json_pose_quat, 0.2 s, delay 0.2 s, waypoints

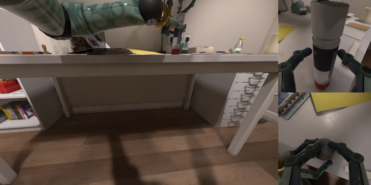R 555 210 900, 28 67 -69, 91 -40 -2, 7, tips 0 -9 95, 0 9 96. L 550 211 836, 98 -12 -15, -12 -99 0, 34, tips 0 23 97, 0 -22 97. Head 39 23. Camera 116 59 756, 72 58 -39, 63 -78 0
{"right": {"position": [0.555, 0.210, 0.900], "rotation": [0.221, -0.772, -0.499, -0.325], "gripper": 0.007, "thumb": [0.000, -0.009, 0.095], "index": [0.000, 0.009, 0.096]}, "left": {"position": [0.550, 0.211, 0.836], "rotation": [0.040, 0.758, -0.047, 0.649], "gripper": 0.034, "thumb": [0.000, 0.023, 0.097], "index": [0.000, -0.022, 0.097]}, "head": [0.676, 0.400]}

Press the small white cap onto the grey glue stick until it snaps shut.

{"right": {"position": [0.556, 0.210, 0.900], "rotation": [0.218, -0.776, -0.500, -0.317], "thumb": [0.000, -0.009, 0.097], "index": [0.000, 0.010, 0.097]}, "left": {"position": [0.552, 0.212, 0.835], "rotation": [0.039, 0.758, -0.048, 0.649], "index": [0.000, -0.023, 0.097]}}
